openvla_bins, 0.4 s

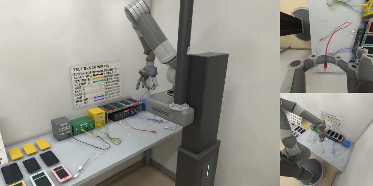R 67 -26 1401, -1 95 33, -67 -25 70, 0, tips 0 -12 158, 30 95 176, 0 7 160, -30 95 176. Base. Camera 721, 1 -96 -30

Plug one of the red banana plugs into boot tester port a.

62 141 84 128 80 111 0 128 128 128 128 128 128 128 128 128 128 128 128 128 128 128
